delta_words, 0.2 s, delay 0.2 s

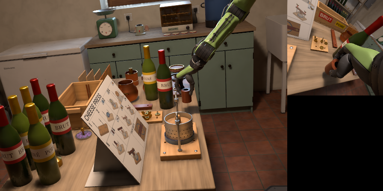R 133 532 1322, 2 100 1, -82 1 57, 36, tips 16 21 124, 21 71 125, 4 73 125, -13 65 122. Base. Camera 1408, -5 37 93, 99 12 0

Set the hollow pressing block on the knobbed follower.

R left 62 up 46 near 61 tipaway 1 ccw 8 tipleft 3 close 15t501515497i500491498m500493498r500500500 B500500500
